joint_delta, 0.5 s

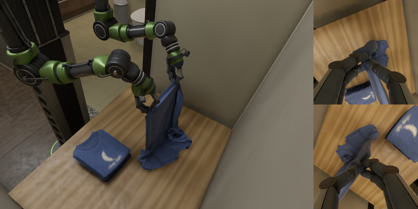R joints -22 1 111 8 -63 161, 531 -33 284, 20 0 -98, -77 -61 -16, 0, tips 0 -13 143, 12 -2 145, -12 -4 143. L joints 1 -2 115 19 -66 150, 545 194 293, 20 0 -98, 87 -45 18, 0, tips 0 7 145, 12 -5 147, -12 -4 146. Torso joints 832. Base. Camera 800 -507 903, -30 61 -73, 85 52 9

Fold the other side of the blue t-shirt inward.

R516583500483442520501t500514494i500487493m500494497 L497581510475442544500t500480489i500516492m500514493 B500500500
